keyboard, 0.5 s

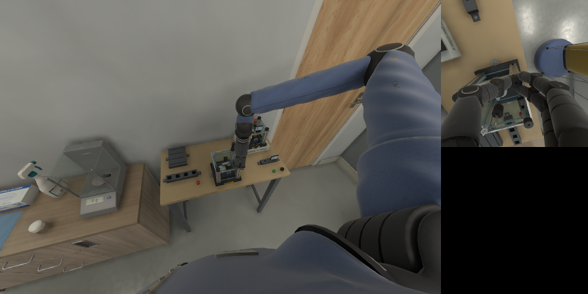R 104 691 492, 0 100 -6, -9 -6 -99, 11, tips 0 -17 175, 15 17 177, -15 16 177. Base. Head -14 48. Camera 854, 0 75 67, 100 0 0

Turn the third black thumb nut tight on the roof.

> d3 s2 e53 x11
